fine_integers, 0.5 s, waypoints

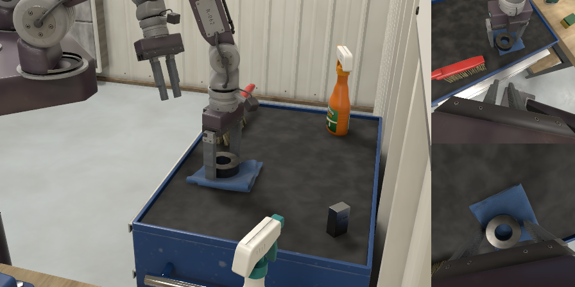R 387 -348 21, 0 0 -100, -84 -54 0, 106. L 345 -147 131, 3 -42 -91, -100 -8 0, 25. Camera -131 -1294 626, 41 79 -46, 89 -47 0
38701,-34841,2072,27550,-15048,-8,10570,34481,-14702,13117,20672,-19009,4575,2482

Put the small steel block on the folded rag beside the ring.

38639,-34998,5851,27549,-15048,4,10570,34446,-14681,13150,20673,-19008,4579,2482
